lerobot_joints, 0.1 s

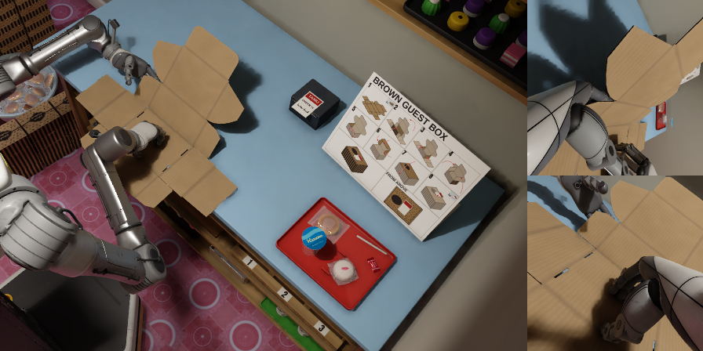R joints 20 14 -59 110 -10 -81 60, 512 32 818, 8 7 -99, 98 17 9, 49, tips 13 17 134, 25 83 136, 6 82 134, -11 85 131. L joints 28 28 -10 77 98 -78 53, 632 151 902, -39 -92 5, -68 32 66, 104, tips 9 10 133, 24 -115 134, 6 -114 135, -11 -113 131. Torso joints 771. Base. Camera 14 -765 2213, 42 29 -86, 67 -73 8
{"right_j1.pos": 20.3, "right_j2.pos": 13.9, "right_j3.pos": -59.5, "right_j4.pos": 110.2, "right_j5.pos": -9.9, "right_j6.pos": -81.3, "right_j7.pos": 59.8, "right_grip.pos": 48, "right_thumb_x.pos": 13.1, "right_thumb_y.pos": 17.1, "right_thumb_z.pos": 134.4, "right_index_x.pos": 25.0, "right_index_y.pos": 83.1, "right_index_z.pos": 135.6, "right_middle_x.pos": 6.4, "right_middle_y.pos": 82.1, "right_middle_z.pos": 134.2, "right_ring_x.pos": -11.2, "right_ring_y.pos": 84.6, "right_ring_z.pos": 131.4, "left_j1.pos": 28.0, "left_j2.pos": 28.4, "left_j3.pos": -10.3, "left_j4.pos": 77.1, "left_j5.pos": 98.1, "left_j6.pos": -78.5, "left_j7.pos": 52.6, "left_grip.pos": 100, "left_thumb_x.pos": 8.8, "left_thumb_y.pos": 9.9, "left_thumb_z.pos": 132.9, "left_index_x.pos": 24.3, "left_index_y.pos": -114.5, "left_index_z.pos": 134.1, "left_middle_x.pos": 6.0, "left_middle_y.pos": -113.5, "left_middle_z.pos": 135.1, "left_ring_x.pos": -11.2, "left_ring_y.pos": -113.0, "left_ring_z.pos": 131.2, "t1.pos": 771.5, "forward.pos": 0.0, "left.pos": 0.0, "turn_left.pos": 0.0}

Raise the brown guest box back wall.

{"right_j1.pos": 21.4, "right_j2.pos": 13.0, "right_j3.pos": -57.8, "right_j4.pos": 109.4, "right_j5.pos": -4.5, "right_j6.pos": -84.1, "right_j7.pos": 58.3, "right_grip.pos": 50, "right_thumb_x.pos": 13.1, "right_thumb_y.pos": 17.4, "right_thumb_z.pos": 133.4, "right_index_x.pos": 25.0, "right_index_y.pos": 84.0, "right_index_z.pos": 135.7, "right_middle_x.pos": 6.3, "right_middle_y.pos": 86.7, "right_middle_z.pos": 137.2, "right_ring_x.pos": -11.3, "right_ring_y.pos": 84.2, "right_ring_z.pos": 131.3, "left_j1.pos": 26.7, "left_j2.pos": 28.8, "left_j3.pos": -9.7, "left_j4.pos": 79.9, "left_j5.pos": 98.8, "left_j6.pos": -78.3, "left_j7.pos": 53.3, "left_grip.pos": 100, "left_thumb_x.pos": 9.1, "left_thumb_y.pos": 9.5, "left_thumb_z.pos": 133.4, "left_index_x.pos": 25.0, "left_index_y.pos": -111.1, "left_index_z.pos": 135.0, "left_middle_x.pos": 6.5, "left_middle_y.pos": -111.7, "left_middle_z.pos": 135.4, "left_ring_x.pos": -11.2, "left_ring_y.pos": -113.2, "left_ring_z.pos": 131.2, "t1.pos": 770.9, "forward.pos": 0.0, "left.pos": 0.0, "turn_left.pos": 0.0}
